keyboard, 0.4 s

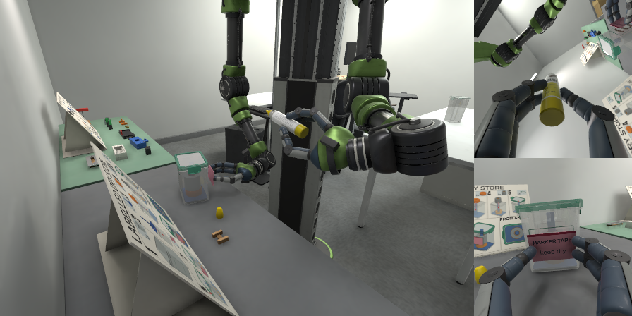R -80 391 773, -94 -8 -33, -33 0 94, 54, tips 0 -35 146, 12 37 146, -12 37 147. L 115 146 526, -59 -21 78, -61 75 -26, 16, tips 0 17 144, 12 -17 146, -12 -15 146. Base. Camera 457, 0 39 92, 100 1 0

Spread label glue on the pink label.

R> a15 f1 s4 x4 L> x15
